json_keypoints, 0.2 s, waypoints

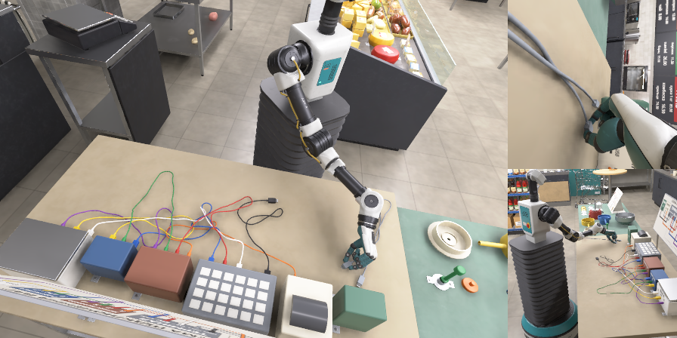R 653 -244 13, 0 -71 -71, 100 -1 0, 4, tips 15 34 124, 15 62 126, 6 43 73, -10 40 65, -21 39 59. Base. Camera 797 -763 910, -55 36 -75, 47 88 7
{"arm": {"points": [653.2, -158.9, 97.6, 641.2, -243.9, 12.9, 664.8, -244.0, 13.0], "thumb": [15.0, 34.1, 124.0], "index": [15.5, 62.0, 125.7], "middle": [6.5, 43.4, 73.3], "ring": [-9.9, 40.0, 65.4], "little": [-21.2, 39.2, 59.0]}, "base": [0.0, 0.0, 0.000]}

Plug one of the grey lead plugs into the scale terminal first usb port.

{"arm": {"points": [652.2, -159.0, 98.8, 641.3, -243.9, 14.0, 661.8, -244.0, 13.9], "thumb": [16.9, 51.6, 118.3], "index": [18.4, 43.3, 118.9], "middle": [6.5, 43.2, 70.7], "ring": [-9.9, 40.0, 62.9], "little": [-20.6, 39.2, 56.5]}, "base": [0.0, -0.1, 0.000]}
